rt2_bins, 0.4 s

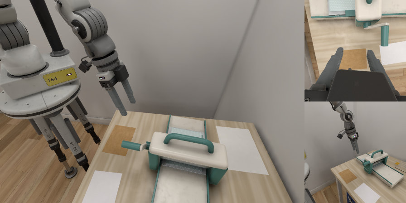R 450 231 233, 22 16 -96, 54 -84 -2, 50. Camera 782 88 550, -61 45 -65, 60 80 -1

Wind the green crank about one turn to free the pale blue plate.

0 171 95 114 132 117 150 96
